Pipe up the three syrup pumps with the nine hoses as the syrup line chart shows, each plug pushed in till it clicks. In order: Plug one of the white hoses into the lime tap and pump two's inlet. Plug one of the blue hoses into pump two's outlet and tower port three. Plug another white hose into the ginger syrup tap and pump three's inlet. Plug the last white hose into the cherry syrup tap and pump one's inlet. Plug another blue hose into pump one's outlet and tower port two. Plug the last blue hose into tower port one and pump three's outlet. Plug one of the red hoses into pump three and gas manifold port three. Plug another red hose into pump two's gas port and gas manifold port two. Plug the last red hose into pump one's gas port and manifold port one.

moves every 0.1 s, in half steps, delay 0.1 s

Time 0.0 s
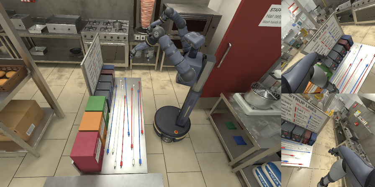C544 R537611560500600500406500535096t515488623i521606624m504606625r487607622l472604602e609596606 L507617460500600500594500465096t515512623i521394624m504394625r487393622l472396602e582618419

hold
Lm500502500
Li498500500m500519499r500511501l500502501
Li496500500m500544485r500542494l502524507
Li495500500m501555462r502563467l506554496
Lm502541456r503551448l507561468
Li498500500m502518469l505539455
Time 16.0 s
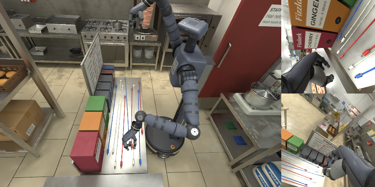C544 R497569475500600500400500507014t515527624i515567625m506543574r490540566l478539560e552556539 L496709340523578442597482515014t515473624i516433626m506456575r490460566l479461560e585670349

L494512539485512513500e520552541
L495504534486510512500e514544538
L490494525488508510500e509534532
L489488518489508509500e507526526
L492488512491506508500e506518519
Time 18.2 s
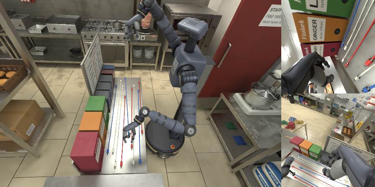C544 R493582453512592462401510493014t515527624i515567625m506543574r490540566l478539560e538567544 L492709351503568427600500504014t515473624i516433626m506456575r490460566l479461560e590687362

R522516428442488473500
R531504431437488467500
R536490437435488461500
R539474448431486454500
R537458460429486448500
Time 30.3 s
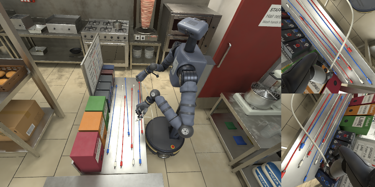C544 R505705512448564557453535419002t516535624i516559625m507545563r490542556l478542550e575700564 L509706396463553423544437436002t515464624i516440625m507455563r490457556l478459551e581680357

R440524427487468500500 L440516525513530502500
R432538440484472500500 L433526521518526503500
R426546450483478502500 L428534514521522503500
R422552459482480500500 L425540511522520505500
R422556462480482499500 L425542511524518503500
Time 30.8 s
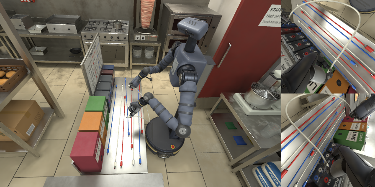C544 R487713492435568533477524406002t516535624i516559625m507545563r490542556l478542550e565699559 L491711403444561443526448419002t515464624i516440625m507455563r490457556l478459551e576679356

R421558463480482499500 L427542510524516503500
R421558463482482500500 L426542509524516503500e475510514
R422558464482482500500 L426544509524516503500e470512518
R426556466483484499500 L430542508524516503500e465508517
R437546473486486499500 L440536507520514501500e466506516
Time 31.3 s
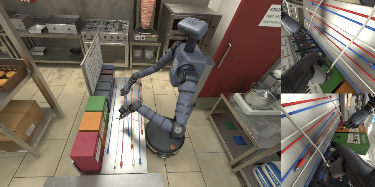C544 R465729480432572510494509401002t516535624i516559625m507545563r490542556l478542550e554695554 L470723407435569467513467407002t515464624i516440625m507455563r490457556l478459551e569681359

R450534479487490500500 L454526505514510501500
R472520489 L477514504508506501500
Rt503528487r500501500 Lt502474489i505526488l500499500
Lt500482494i503519493m500500499
Lt500488496i503514495
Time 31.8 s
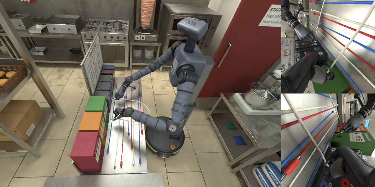C544 R454737474432573499502501400002t516535624i516559625m507545563r490542556l478542550e545691549 L460729409433571480505478403002t515464624i516440625m507455563r490457556l478458551e563682362

hold
Lt502486495
hold
L500500500
hold
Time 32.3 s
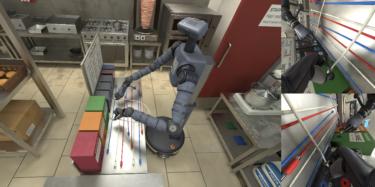C544 R455737474432573499502500400002t516535624i516559625m507545563r490543556l478542550e545691549 L460729409433571480505478403003t514465624i517440625m507455562r490457556l478458551e563682362

hold
R496500501 L490512498
R492500499 L482524494
R490500498t502528487i506471485 L480520496
R490500498 L480510499t503486496i501514495m500500501
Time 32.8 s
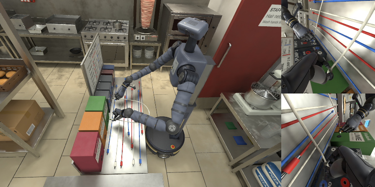C544 R454737474432573499502500400002t516535624i516559625m507545563r490543556l478542550e545691549 L458732408432571480506478403003t514465624i517440625m507455562r490457556l478458551e562683364

R490500498 L483502499
R489500499 L486500499
R487500503 L489502502
R488500505 L488502505
R491502505 Lt503484495i502515495
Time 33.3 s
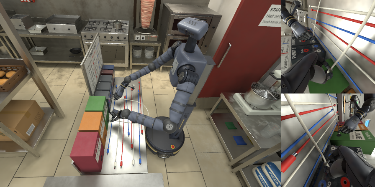C544 R451737474432573499502500400002t516535624i516559625m507545563r490543556l478542550e542689547 L454733408433571480505478403003t514465625i516440625m507455563r490457556l478458551e558684366

Lt503481493i503518493
R494502502500500500500 Lt503478491i504520491
Lt503476490i504523490
Lt502473488i503526487
R493500504t503533484i507467482 Lt503466483i504532482
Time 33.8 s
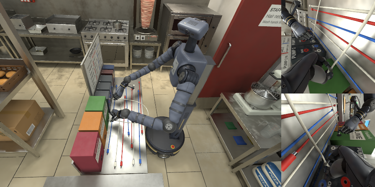C544 R451737474432573499502500400002t516535624i516559625m507545563r490543556l478542550e542689547 L453733408432571480506478403002t517465624i518440625m507455563r490457556l478458551e557684367

R490500503500500500500t504537481i508464479 L490500498t505462480i508536480
R485500505500498500500t504537480i508463478 L486500496500502500500t505462479i508536479
R480502507500496500500 L482500494500504500500t505462479
R475502508500494500500 L476498494500506500500
R477502507500494500500 L476500494500506500500
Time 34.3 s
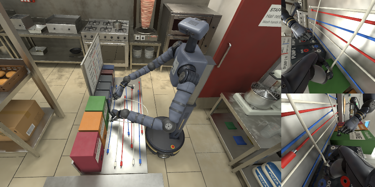C544 R449737474432573497504500400002t516535624i516559625m507545563r490543556l478542550e540688547 L452733408432571481504478403001t516464624i516440625m507455563r490457556l478458551e556684367

R472500508500494503500 L475498492500506500500
R468502509500496503500 L470498489500506500500
R464502510501496502500 L467500489500504500500
R462504511501496502500 L464502489500504500500
R461504513500498503500 L464502489
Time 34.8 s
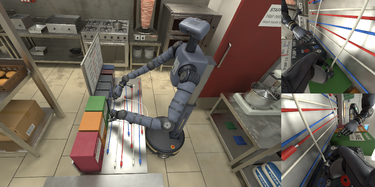C544 R448737475433574493511500401001t518536623i516559625m507545563r490543556l478542550e537685546 L451733408433573486497478402000t520462623i516439625m507455563r490457556l478458551e553683368

R465504512 L467504489498500501500
R468502512501500502500 L472502489498500501500
L471504491
R470504508500504503500 L474504491
R486504502500514503500 L489506496498488504500
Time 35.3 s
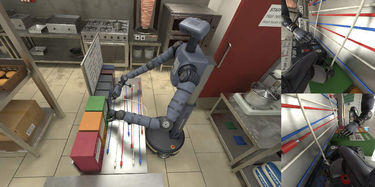C544 R446737475433574490514500401000t521539622i516562626m507545563r490543556l478542550e536684545 L449732407433573488493478403000t522460623i515438625m507455563r490457556l478458551e550682369

R500504497501520502500 L501506504498480507500
R500502497500516500500 L503506503500484506500
R499502498t502533481
L498504501500498500500
hold
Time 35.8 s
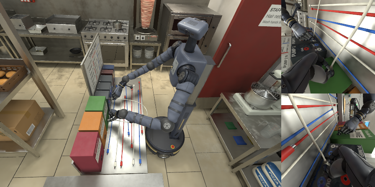C544 R447737475432573497504500400000t519538622i515562626m507545563r490543556l478542550e538686547 L450733408432571482503478403000t520461623i515438625m507455563r490457556l478458551e554683368

Rt502527487i506468485 Lt501472486i506530486
Rt501509497i502488497 L500504500t500490497i502511497
R500502500t500499500i500501500 L503504500t500501500i500499500
R504502502t500498500i500502500 L504504499t500502500i500498500
R506502500t500498499i500503499 L507504499t500502499i500497500
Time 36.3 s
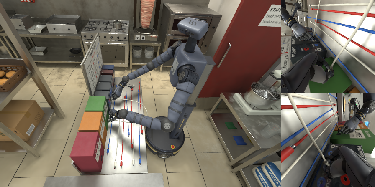C544 R447737475432573497504500400002t519536623i516563626m507545563r490543556l478542550e539686547 L450733408432571481503478403002t520463624i515437625m507455563r490457556l478458551e555683367

R507502499t500497500i500504500 Lt501503499i500496500
R510498499t498492501i499505500m500499505r500498503l500498504 L508496501t498509500i500495500m500502503r500502504l501502503
R520486501t497492501i499502500m500498507r500497504l500499503 L523486502t497509501i500497500m500501506r500501503l501503504
R534474505t497494501m500498508r500498506l501498506 L535474501t496506501i500501500r500502507l500501504
R548458509497504503500m500500504l501499503 L549456495504496502500t497502501i500502500m499500506r500501504l500501502
